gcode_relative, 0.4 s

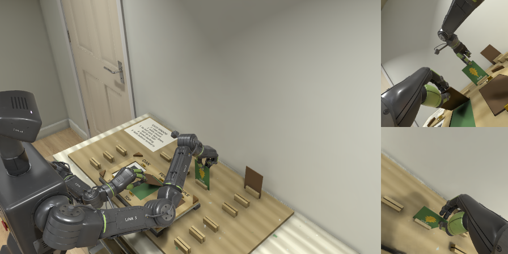R 682 -105 986, 2 0 -100, 100 0 2, 10, tips 15 35 125, 24 62 125, 7 58 125, -10 41 66, -21 39 60. L 441 16 980, 81 8 -58, -58 9 -81, 0, tips 15 -39 124, 24 -52 125, 6 -52 125, -10 -42 56, -22 -42 51. Base. Camera -119 -916 1977, 55 61 -57, 74 -67 -2

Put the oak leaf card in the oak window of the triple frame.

T1 G91 G1 X0.0 Y0.0 Z0.0 A0.0 B0.0 C0.0 S0.0
T1 M100 (thumb) 0.1 5.7 0.1
T1 M100 (index) 0.0 -4.5 0.1
T1 M100 (middle) 0.0 -5.9 0.1
T2 G91 G1 X2.3 Y2.6 Z-1.9 A-5.3 B-0.4 C-0.9 S0.0
